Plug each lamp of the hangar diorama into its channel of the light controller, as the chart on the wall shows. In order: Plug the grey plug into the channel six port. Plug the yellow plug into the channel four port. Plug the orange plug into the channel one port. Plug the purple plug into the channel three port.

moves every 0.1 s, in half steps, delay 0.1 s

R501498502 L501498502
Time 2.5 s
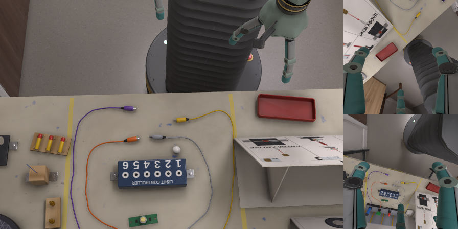C568 R491682404500600500598500480142t500418647i571541647m429541647e428647423 L558688368500600500402500520142t500582647i571459647m429459647e627642377

B502497502
B506488507
B511476514
B517464520
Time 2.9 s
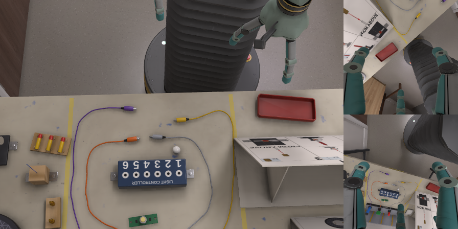C568 R489682402499600500598501482142t500418647i571541647m429541647e424647419 L557688367499600500402499518142t500582647i571459647m429459647e623642377

B522455525
B526447530
B529443533
B530442534
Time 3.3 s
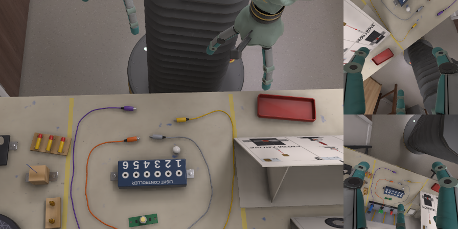C568 R471683390500600500599500490142t500418647i571541647m429541647e407647403 L542688361500600500400500510142t500582647i571459647m429459647e609642378

R506496504 B529444533
B526447530
B523453527
B519462522
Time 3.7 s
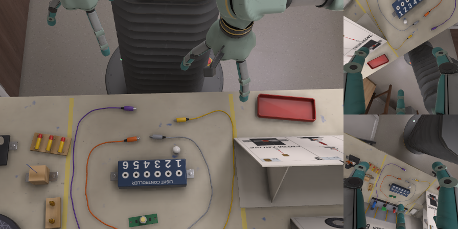C568 R455683377500600500600500499142t500418647i571541647m429541647e391647383 L529688354500600500400500501142t500582647i571459647m429459647e594642377

B513473515
B507485508
hold
hold
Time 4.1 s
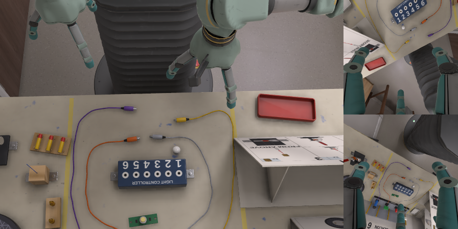C568 R450683372500600500600500502142t500418647i571541647m429541647e386647375 L524688351500600500400500498142t500582647i571459647m429459647e590642376

hold
hold
hold
hold
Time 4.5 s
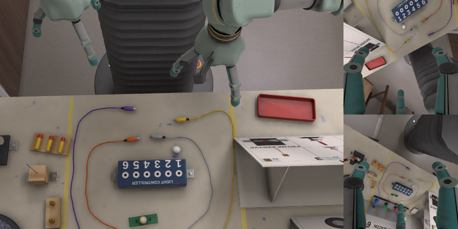C568 R451682372500600500600500502142t500418647i571541647m429541647e386647376 L525688352500600500400500498142t500582647i571459647m429459647e589642376

hold
hold
hold
hold
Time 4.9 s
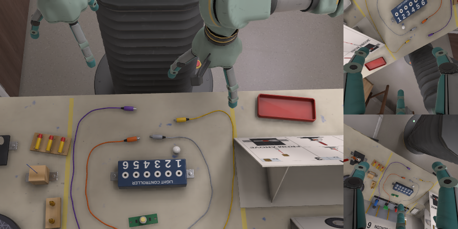C568 R451682372500600500600500502142t500418647i571541647m429541647e386647376 L525688351500600500400500498142t500582647i571459647m429459647e589642376

hold
hold
hold
hold
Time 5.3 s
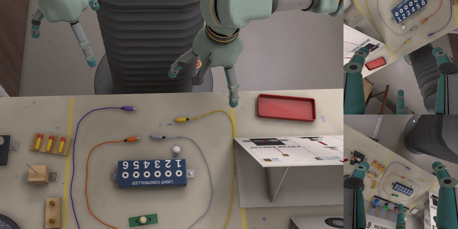C568 R451683372500600500600500502142t500418647i571541647m429541647e386647376 L525688351500600500400500498142t500582647i571459647m429459647e589642376

hold
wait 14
R512512496500490500500t500504500i497498500m503498500 L505500506503486501500t500496500i496502500m504502500
R522528489500480500500t500512500i490494500m510494500 L509502509504470505500t500488500i489506500m511506500
R533544481500470500500i490494500m510494500 L513502509507460505500t500488500i490506500m510506500
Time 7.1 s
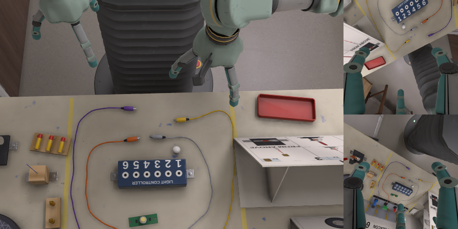C568 R453685371500600500600500507137t500423647i567538647m434538647e387648375 L525688352499600501401499490137t500577647i566462647m434462647e590643376

R538550477500466500500t500510499i491495499m509495499 L516504510508458507500t500490500i491506500m509506500
R540554476500464500500t500506500i491495500m509495500 L516502510508458507500t500494500i491506500m509506500
R538554477500462500500t500505500i490495500m510495500 L512502512506458508500t500495500i490506500m510506500
R538554477497462499500t500505500i490494500m510494500 L512502512505458506500t500495500i490505500m510505500
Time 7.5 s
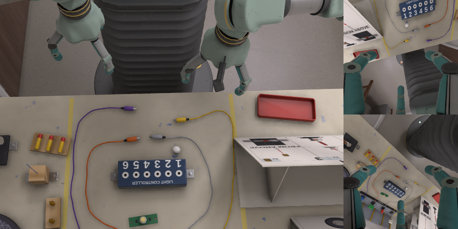C568 R459693367500600501596500526114t500434647i556532647m444532647e391652371 L528689353494600505406496467113t500566647i556468647m444468647e593646377

R538554477497462499500t500506500i490494500m510494500 L512502512507458505500t500494500i490505500m510505500
R540556478499462498500t500508500i490494500m510494500 L512504512507458505500t500493500i490505500m510505500
R538554477500464500500t500508500i490494500m510494500 L512504510507460505500t500492500i490506500m510506500
R540554476500464500500t500509500i490494496m510494496 L512504510507460505500t500491500i490506496m510506496
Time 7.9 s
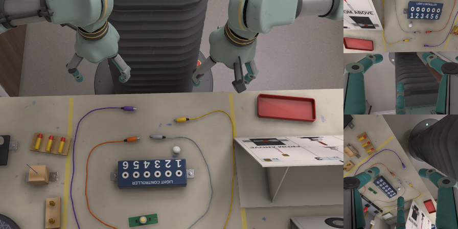C568 R467705362500600501586500552087t500443647i542524647m458524647e398659366 L530690355488599507420495440087t500557647i542475647m458475647e598651379

R538554477497464499500t500509500i490494492m510494492 L512502512508458507500t500491499i490506491m510506491
R538556477499462498500t500509500i489494487m511494487 L512502512508458507500t500491499i489506487m511506487
R538554477499462498500t500510496i490494489m510494489 L512502512505458506500t500490497i490506490m510506490
R538552477500462500500t500512492i491495494m509495494 L512502512505460506500t500488492i490506494m510506494
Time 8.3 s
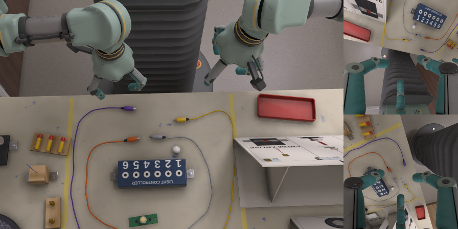C568 R474716357500600501571499570058t500455646i528516635m472516635e404664363 L532691357482598508439495421058t500546646i528484635m472484635e602656381

R538554477498464501500t500512489i491495498m509495498 L512502510507460505500t500488490i491505498m509505498
R538554477498464501500t500512490i495497500m505497500 L512502510508458507500t500488489i495503499m505503499
R538554477499464498500t500510494i495497500m505497500 L512504510507458505500t500490493i495503499m505503499
R538554477499462498500t500507497 L512504512507458505500t500492497i497502500m503502500
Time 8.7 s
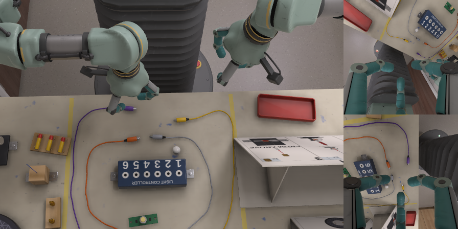C568 R481726352499600500553500585035t500470634i521512633m479512633e412668360 L535692358476597507462497408035t500530633i520488633m480488633e607660384

R538554477499462498500t500505499 L511502513507460505500t500494499
R538554477499462498500t500505499 L511502513508460507500t500495500
R538554477499464498500t500505500 L511502513506458508500t500496500e516528514
R535554476498464501500t500504499i498499498m502499498 L511502513507458505500t500496500i498501499m502501499e519530515
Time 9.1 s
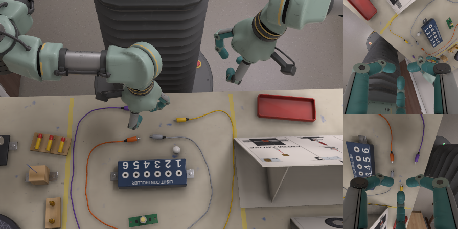C568 R487735348500600501534499594029t500476633i519511633m481511633e417672359 L537692359472596505484500401027t500524633i518490633m482490633e610663386

R535552476498464501500t500504498i495497497m505497497 L510502511507458505500t500496498i495503497m505503497
R532548480497466499500t500501500i499500500m501500500 L510502511507460505500t500499500i501500500m499500500
R527542482499470498500i501501501m499501501 L510502511505462506500i502499501m498499501
R517524489 L504502509504474505500
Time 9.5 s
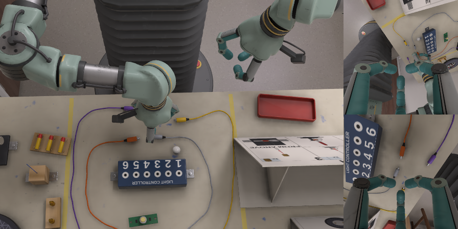C568 R494745343500600500512500599022t500480632i516509632m484509632e425677357 L539693361467594501510504401022t500520632i516491632m484491632e613668390

R507510496500492500500
L497498504
hold
hold
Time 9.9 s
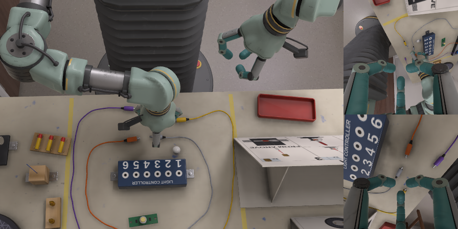C568 R496748342500600500506500600025t500479632i518510632m482510632e428678357 L540694362466594499519506402026t500521633i518490633m482490633e615669391

hold
hold
R497494504 L497496504
R495494504 L495494504
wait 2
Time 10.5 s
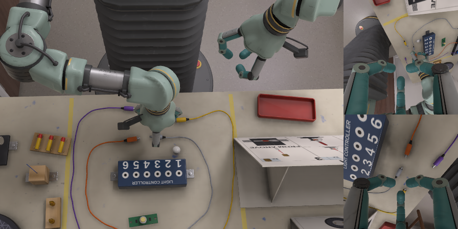C568 R496747342500600500506500600025t500479632i518510632m482510632e428678357 L540693362466594499519506402026t500521633i518490633m482490633e615669391

hold
hold
R496530500499498498500
R495562498
R493582499
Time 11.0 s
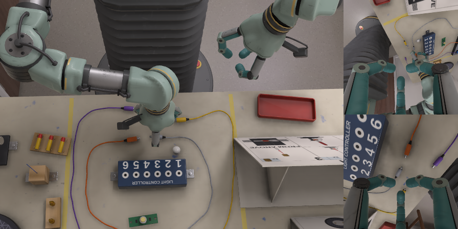C568 R495750342500600500505500600025t500479632i518510632m482510632e427682358 L539693362466594499519506402026t500521633i518490633m482490633e615669391

R496572500
R496552502
R497534504
R499516503
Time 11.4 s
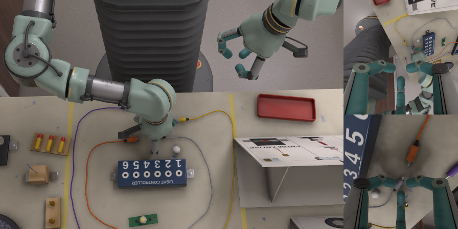C568 R495763342500600500505500600025t500479632i518510632m482510632e428689359 L539693362466594499519506402026t500521633i518490633m482490633e615669391

hold
hold
hold
Rt500504500i497498500m503498500
Rt500505500m504497500
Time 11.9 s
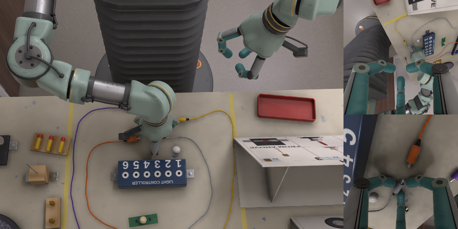C568 R495764342500600500505500600025t500480632i518510632m483511632e428689359 L539693362466594499519506402026t500521633i518490633m482490633e615669391

Ri496498500
R497500504t500504500i496498500m504497500
Rt500498500i499499500m499500500
Rt500500499i499499499m502499499
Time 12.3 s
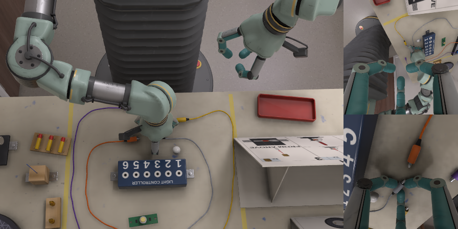C568 R495764342500600500505500600016t500484632i514509632m486508632e428689359 L539693362466594499519506402026t500521633i518490633m482490633e615669391

Rt500503498i496497497m504497497
Rt500505497i495496496m506496496
hold
Rt500504498i496497498m503498498
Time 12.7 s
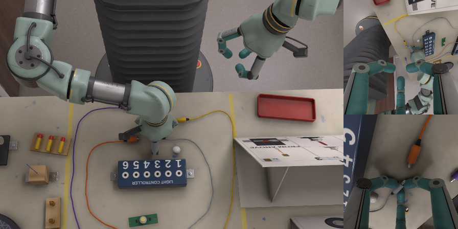C568 R495765342500600500505500600014t500484631i512508631m488507631e428690359 L539693362466594499519506402026t500521633i518490633m482490633e615669391

Rt500503499i498498499m501499500
Ri498497499
Rm501498500
Rt500504498i497496498m502497499
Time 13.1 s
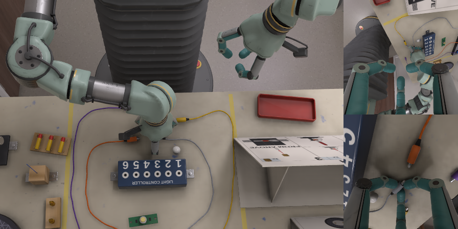C568 R495764342500600500505500600014t500484631i512508631m489507631e428689359 L539693362466594499519506402026t500521633i518490633m482490633e615669391

R498496501t500505498i496495497m503496498 L495498503
R498484501 L481500498499500503500
R496468502499500498500t500503499i499497499m500498500 L462502494500500504500
R494446505498496487500 L437506489499500507500
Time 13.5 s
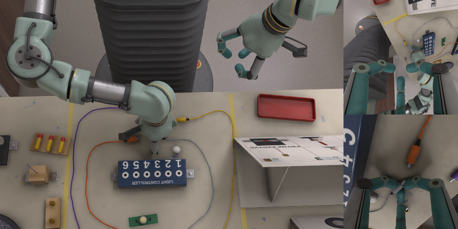C568 R495763342500600500505500600013t500484632i512507631m489507631e428688359 L538693361465594499519506402026t500521633i518490633m482490633e613670389

R487432506497494477500t500504498 L418508487498498510500
R482430509498492465500m501498499 L404512482499498512500
R478438511498490461500i498496498 L402516481498500514500
R479446512497490457500t500505497m502497498 L406526477498500519500
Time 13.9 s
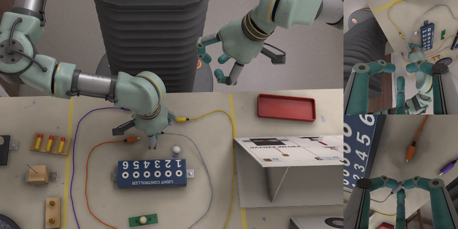C568 R493752343516599499501501600014t500484632i513508632m488507632e414686361 L523695358459591499519507402026t500521633i518490633m482490633e604674380

R481450512497490457500i497495497 L415540473498500523500
R483452511497490457500 L429558468499498530500
R483454511498490456500 L440570465498500532500
R483456511498490456500t500506496m502496498 L451580464499500534500
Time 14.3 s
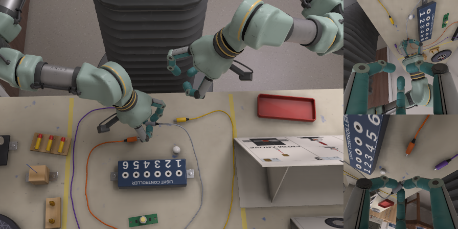C568 R491743344541591499495504600013t500484632i513507631m489507631e398691368 L507704353446584498518509402026t500521633i518490633m482490633e597688377

R482456509498490456500t500505497m501497499 L455582467498500532500
R483456511497490457500i498496498 L454578474497498526500
R483458511498490459500 L451568482497498517500
R488472508497492472500m500497499 L453556490
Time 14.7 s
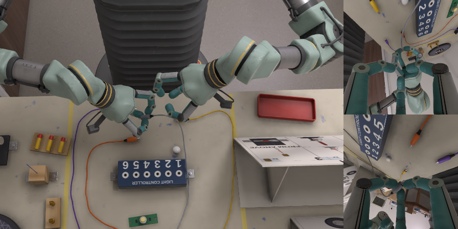C568 R488735346564576500490507599013t500484632i513507631m489507631e386697377 L498718347431573498516512402026t500521633i518490633m482490633e594705380

R493486504i499496498m500498499 L456546497
Ri499497499 L464536500499500503500
L471528501
L480520501
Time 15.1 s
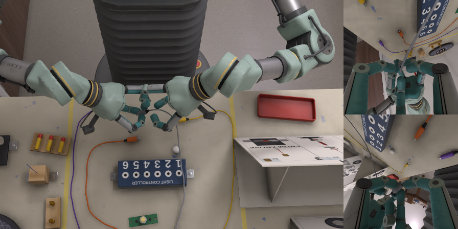C568 R487732346571570502488509599013t500484632i513507631m488507631e384698378 L490727346429571498515512402026t500521633i518490633m482490633e589711380

L486512503
hold
L497500504
Rt500505497i498496498m500497499
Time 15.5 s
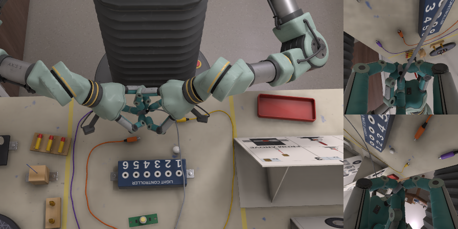C568 R487732347571570502488509599014t500484632i513507632m488507631e384698379 L488729346429570497515512402026t500521633i518490633m482490633e587712380

Rt500506496i497495497m501496499 L499498503
Rm501496498
L499498503
hold
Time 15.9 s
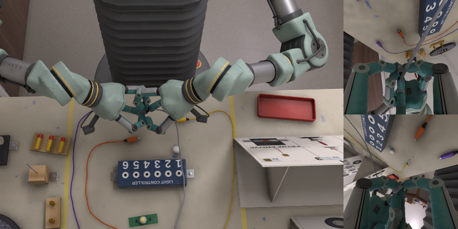C568 R487732347571570502488509599013t500484632i513507631m489507631e384699379 L488730346429570497515512402026t500521633i518490633m482490633e587712380

Rm501496499 Lt500495500i495502500m505502500
hold
Lt500495500i495503500m505502500
Rt500505497i498496498m500497499 Lt500496500i495503500m505502500
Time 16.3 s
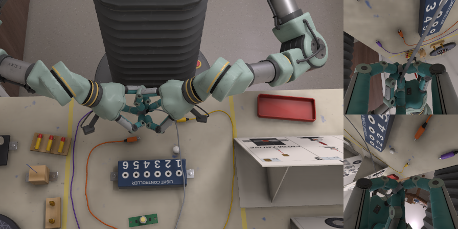C568 R487732347571570502489509599013t500484632i513507631m489507631e384699379 L488730346429570497515512402018t500517633i515491633m485492633e587712380

Rt500504498i499497499m499498500 Lt500496500i496503500m505502500
Lt500496500i499500500m501500500
Rt500505497 Lt500498500
Lt500499498i495502496m505502496
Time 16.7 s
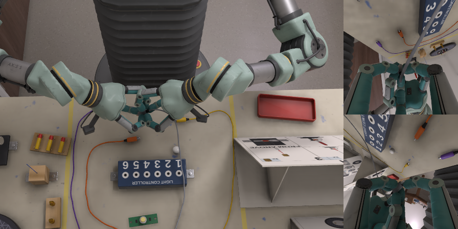C568 R487732347571571502488509599014t500484632i513507632m488507632e384698378 L488730346429571497515512402012t500513633i513493634m487493634e587712380

Lt500497497i491505494m509505494
Lt500495496i489506493m511506493
Lm510504494
Li491503494
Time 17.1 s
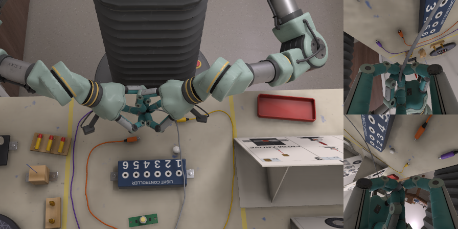C568 R487732346571571502489509599013t500484632i513507632m488507631e384698378 L488730346429571497515512402008t500512632i511495632m489495632e587712380

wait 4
L503496501
hold
hold
Li490503494
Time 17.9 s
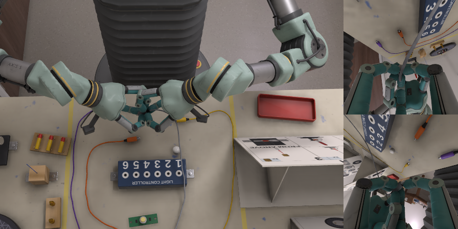C568 R487732347571571502488509599014t500484632i513507632m488507631e384698378 L488730345429571497515512402008t500512631i511495632m489494632e587712380

hold
hold
Rt500502498i499498499m500499500 Lt500491494i484506488m515507488
Rt500501500i500499500m501500500 Lt500485488i477511478m523512479
